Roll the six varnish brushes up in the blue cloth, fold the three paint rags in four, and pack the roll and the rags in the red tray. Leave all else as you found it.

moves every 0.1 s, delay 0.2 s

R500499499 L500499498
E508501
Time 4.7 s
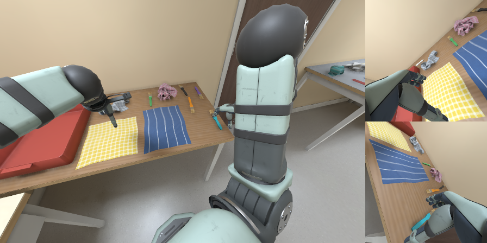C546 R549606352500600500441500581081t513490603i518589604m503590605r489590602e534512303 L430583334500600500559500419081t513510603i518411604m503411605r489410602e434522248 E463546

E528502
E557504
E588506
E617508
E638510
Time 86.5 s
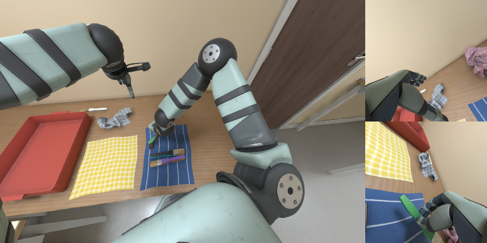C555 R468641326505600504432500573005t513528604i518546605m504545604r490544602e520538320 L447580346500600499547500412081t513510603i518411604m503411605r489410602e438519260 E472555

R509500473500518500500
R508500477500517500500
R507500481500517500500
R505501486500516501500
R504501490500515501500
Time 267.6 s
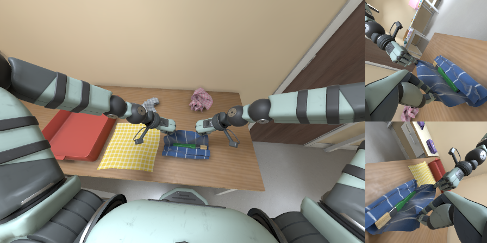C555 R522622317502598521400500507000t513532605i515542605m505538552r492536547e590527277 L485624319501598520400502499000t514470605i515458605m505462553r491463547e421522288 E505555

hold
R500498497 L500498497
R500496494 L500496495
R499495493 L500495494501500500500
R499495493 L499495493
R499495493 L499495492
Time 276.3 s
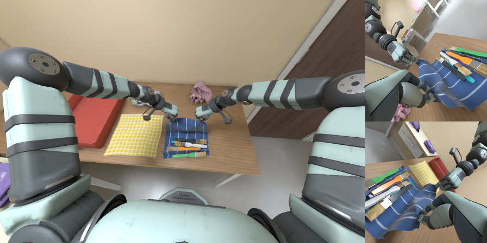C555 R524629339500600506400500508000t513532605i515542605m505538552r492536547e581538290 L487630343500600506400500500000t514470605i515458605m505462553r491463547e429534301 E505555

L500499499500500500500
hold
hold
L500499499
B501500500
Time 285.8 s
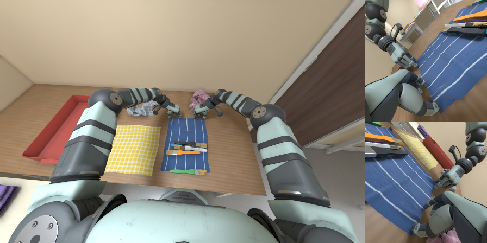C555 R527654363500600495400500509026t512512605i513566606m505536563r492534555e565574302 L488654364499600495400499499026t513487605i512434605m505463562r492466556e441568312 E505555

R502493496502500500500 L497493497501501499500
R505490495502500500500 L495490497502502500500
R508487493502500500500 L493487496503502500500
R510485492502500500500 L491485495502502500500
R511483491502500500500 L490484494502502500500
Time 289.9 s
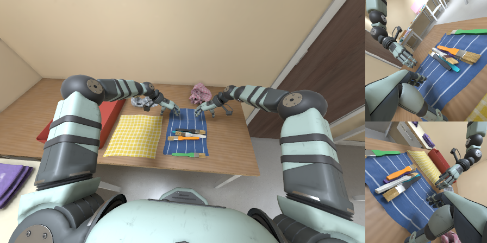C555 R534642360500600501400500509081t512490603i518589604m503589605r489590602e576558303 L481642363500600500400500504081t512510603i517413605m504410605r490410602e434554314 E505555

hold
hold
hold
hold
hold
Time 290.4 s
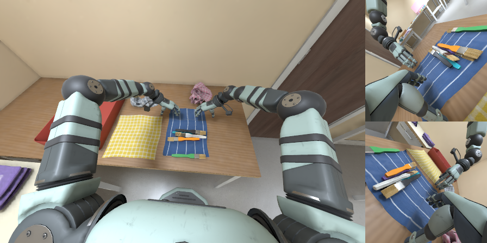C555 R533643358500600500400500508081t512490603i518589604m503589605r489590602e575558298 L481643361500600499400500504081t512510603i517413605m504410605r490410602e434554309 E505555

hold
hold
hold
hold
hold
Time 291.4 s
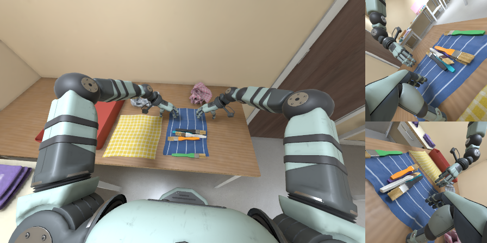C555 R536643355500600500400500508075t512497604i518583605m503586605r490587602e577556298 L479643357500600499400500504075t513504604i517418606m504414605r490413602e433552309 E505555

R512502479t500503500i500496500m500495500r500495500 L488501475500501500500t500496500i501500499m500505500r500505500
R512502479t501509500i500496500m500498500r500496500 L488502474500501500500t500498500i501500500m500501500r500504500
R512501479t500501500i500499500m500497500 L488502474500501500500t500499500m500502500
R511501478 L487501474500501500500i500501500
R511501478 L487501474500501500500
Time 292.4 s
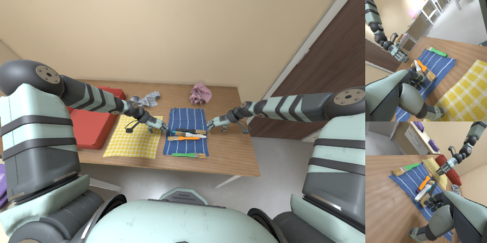C555 R548645334500600500400500508060t512504604i518576605m504576605r490576602e591546289 L466645331500600500400500508061t513498604i518424605m504424605r490424602e421539301 E505555

hold
L500500499
hold
R500501499 L500501499
R499506498 L500506498
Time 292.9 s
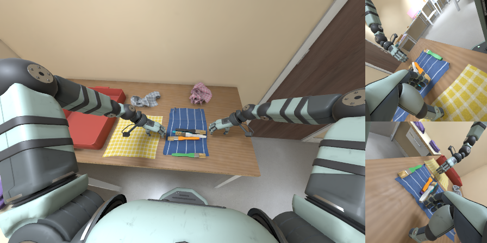C555 R550645331500600500400500508060t512504604i518576605m504576605r490576602e593545287 L464645327500600500400500508061t513498604i518424605m504424605r490424602e420538299 E505555

R499512498 L500512498
R498515499 L501515498501501500500
R498514500 L502515498
R497511499 L503512498
R496509498 L503508498
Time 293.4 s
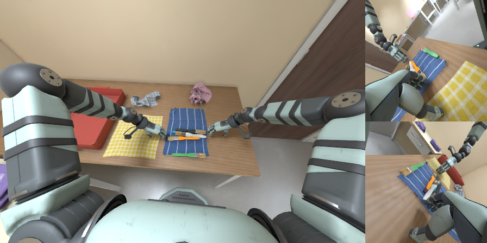C555 R549651331500600500400500508060t512504604i518576605m504576605r490576602e592548289 L464651327500600500400500509061t513498604i518424605m504424605r490424602e420541301 E505555

R495506499 L504505498
R494503499 L506502498
R494500500 L507500499
R493499500 L506500499e501504502
R493500500 L506500499
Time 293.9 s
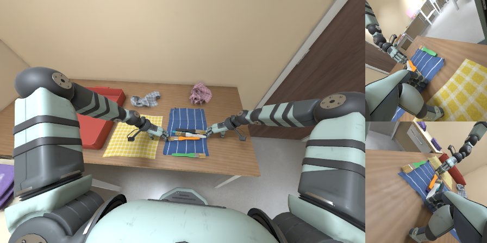C555 R546655331500600500400500508060t512504604i518576605m504576605r490576602e591551291 L467654326500600500400500509061t513498604i518424605m504424605r490424602e422545304 E505555

R493500499 L505499498
R493499499 L505499498
R494499499 L505499499m500500501
R494499500e498503502 L505500499
R494500499e497504503 L504500499
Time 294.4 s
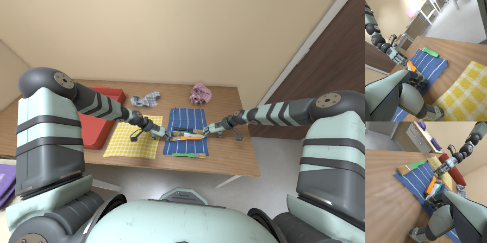C555 R543655331500600500400500508060t512504604i518576605m504576605r490576602e589552292 L470654326500600500400500509061t513498604i518424605m504424605r490424602e423545304 E505555

R494500499e497504503 L504499498
R495499499e498503502 L503499498m499500500
R497499499 L502499499
hold
hold
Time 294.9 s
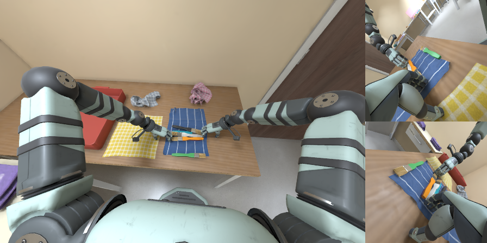C555 R540655331500600500400500508060t512504604i518576605m504575605r490576602e588552292 L472654326500600500400500509060t513497604i518424605m503425606r490424602e424545305 E505555

hold
Lm501500499
R503495498t500505500i500497500m500497500r500497500 L498496500t500496500i500504500m501503499r500504500
R507488496500499499500t500507500i500495500m500495500r500495500 L493489501t500494500i500506500m500505500r500505500
R508485495500502499500m500495500r500495500 L492485502499497500500m500505500r500505500
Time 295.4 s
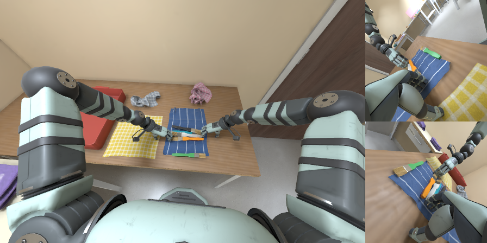C555 R540654331500600500400500508060t512504604i518576605m504575605r490576602e588552293 L472654326500600500400500509060t513497604i518425605m503425605r490424602e424545305 E505555

R505485494500507500500i500495500m500495500r500495500 L496486503499492500500t500495500i500505500m500505500r500505500
R502487493500511500500t500505500i500498500m500499500 L499487503500488500500t500495500i500505500m500505500r500505500
R501489492500514500500t501516498i500492499m500496499 L501488504500486500500t500495500
R501489491500516500500t500501500i500499500m500499500 L500488505500485500500t500492500i500504500
R500489491500516500500t500495500 L501488505500484500500t499500500i500501500
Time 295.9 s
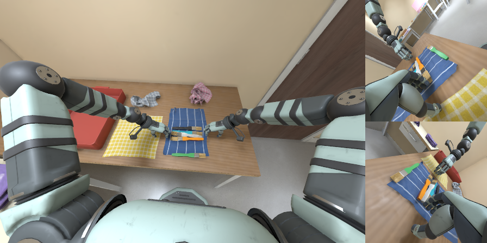C555 R542647328501600500402501520045t513512604i518569605m504569605r490569602e591546288 L470647328500600500400500495044t513489604i518433605m503433605r490432602e421540301 E505555

R500490490500516500500t500492501 L501489505500484500500t500496500i500503500m500502500
R500491488500517500500 L501490505500483500500t500502500i500499500m500501500
R500492488500518500500 L501491506500482500500
R500493488500518500500t500499500 L501492506501482500500m500499500
R499495487500518500500e507497492 L502493506501482500500
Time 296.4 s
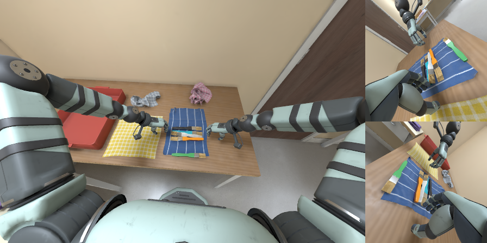C555 R543642323501600500413501550045t513511604i518568605m504568605r490569602e597540281 L470642332500600499407500464038t513486604i518435605m503435605r490433602e418536297 E505555

R499496487500518500500e504499495 L502494506500482500500
R498497488500518500500 L502495507500483500500
R496497488500518500500 L504496507500483500500
R494498487500518500500 L506497506500483500500
R492499487500518500500 L507497506500483500500
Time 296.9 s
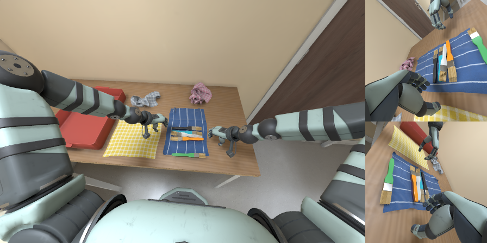C555 R542640317500600500436501577045t513511604i518568605m504568605r490569602e599537278 L471639336500600500424500435040t513487604i518434605m503434605r490433602e419532296 E505555

R490499487500517500500 L509497506500483500500e516497505
R489499487500517500500 L510497506500484500500
R488499487500517500500 L511498505500485500500
R487499488500516500500 L511498505500485500500
R487499488500515500500 L511498505500485500500
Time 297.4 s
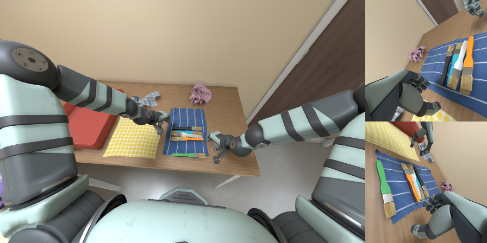C555 R537640310501600500464500593045t513511604i518568605m504568605r490569602e587533283 L476637340500600500448500414040t513487604i518434605m503434605r490433602e428530298 E505555

R487499488500515500500 L511498505500486500500
R487500489499514500500e442498504 L511498504501487500500
R488501490499513500500e473515511 L511499504500488500500
R492501493500510500500e496521515 L509499503500491500500
R497500498e502513508
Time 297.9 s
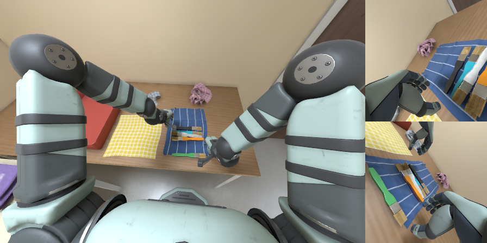C555 R530639305501600499490501600045t513510604i518568605m504568605r490569602e554526289 L483637343500600500472500404040t513487604i518434605m503434605r490433602e442528300 E505555

Re503504502
R500499499500501500500 L500499498
hold
hold
hold
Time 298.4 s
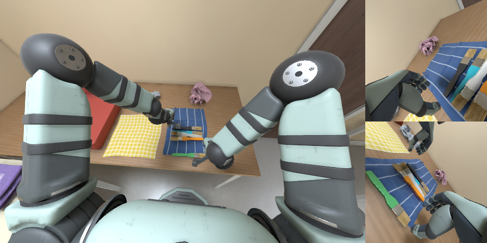C555 R528639304501600499497501600045t513510604i518568605m504568605r490569602e552532293 L484636343500600500478500402040t513487604i518434605m503434605r490433602e446528300 E505555

L508503501500498500500t500498500i500502500m500502500r500502500
L515506502500496500500t500495500i500505500m500505500r500505500
L518507502500495501500
L519507502500494501500t500495500i500505500m500505500r500505500
L518509502500494500500t500498500i500501500m500501500r500504500
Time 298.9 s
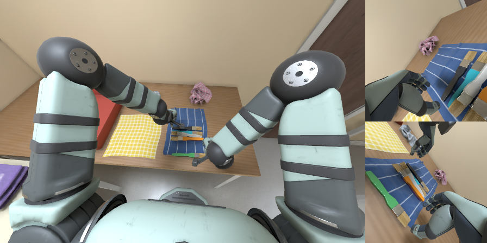C555 R529639304501600499498501600045t513510604i518568605m504568605r490569602e552532292 L488638344500600500482500402035t513484604i518437605m503437605r490436602e450530301 E505555

L516510502500493500500t501487497i500507499m500504499
L515510502500493500500t500498500i500501500m500501500
L513511501500494500500t501491498i500506499m500503499
L510511501500496500500t499505501i500498500m500500501
L508511500
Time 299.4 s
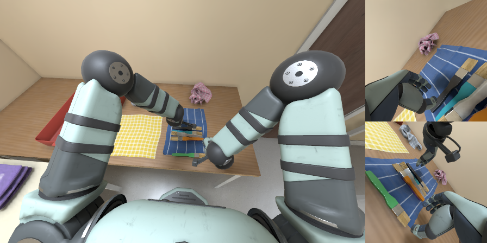C555 R529639304501600499498501600045t513510604i518568605m504568605r490569602e552531292 L498644346500600499494499400021t513476604i518443605m503441605r490441602e463536303 E505555

L506511500501499500500i500497501
L505510500
L503510499500500500500
L502508499
L501505499
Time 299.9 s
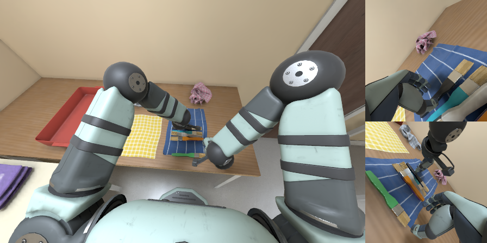C555 R528639304501600499498501600045t513510604i518568605m504568605r490569602e552531292 L501650346500600500497500400026t512480604i518441605m503441606r490441602e469543304 E505555

hold
hold
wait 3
L499499500
hold
hold
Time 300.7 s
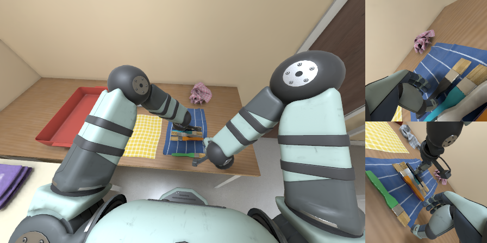C555 R528639304501600499498501600045t513510604i518568605m504568605r490569602e552531292 L502652346500600500497500400026t512480604i518441606m503441606r490441602e470545305 E505555

hold
L500500499
L500502499
L500503499
L501504499
L501504498
L500504498501500500500
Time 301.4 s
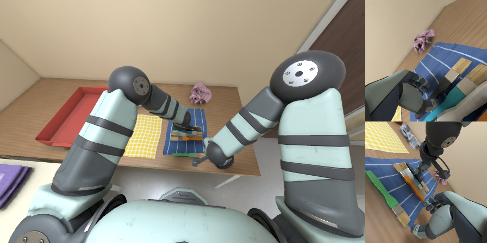C555 R528639304501600499498501600045t513510604i518568605m504568605r490569602e552531292 L502653347500600500497500400026t512480604i518441606m503441606r490441602e470545305 E505555

L500503499
L500501499
hold
hold
Lt500497500i500504500m500504500r500503500
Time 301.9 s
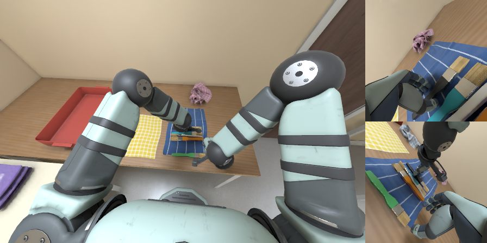C555 R528639304501600499498501600045t513510604i518568605m504568605r490569602e552531292 L502655346500600500497500400026t512480604i518441606m503441606r490441602e471547305 E505555

Lt500495500i500506500m500506500r500505500
Li500506500m500506500
Lt500496500i500506499m500506499r500505500
Lt500496500i500506499m500506499r500505500
Lt500498500i500505500m500506500r500505500
Lt500499500i500499500m500501500r500505500
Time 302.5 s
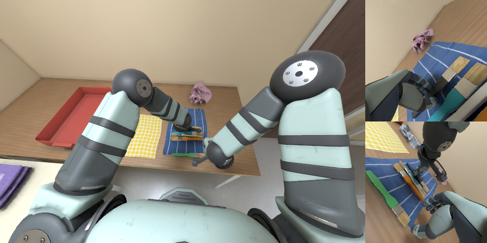C555 R528639304501600499498501600045t513510604i518568605m504568605r490569602e552531292 L502655346500600500497500400015t512476604i518448605m503448606r490446602e471547305 E505555

Lt501493498i500501499m500500499r500505500
Lt501487496i499504498m500501498r500503499
Lt501485495i499507497m500503498r500502499
Lr500502499
Li500509497m500504499
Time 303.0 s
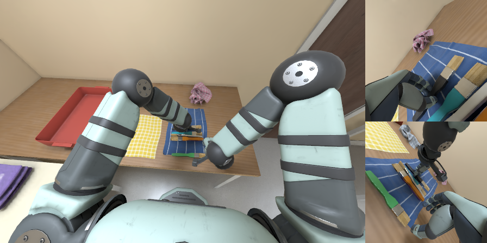C555 R528639304501600499498501600045t513510604i518568605m504568605r490569602e552531292 L502655346500600500497500400012t513474604i518450605m503450605r490452603e471547305 E505555

hold
Lt500487496
Lt499487496
hold
hold
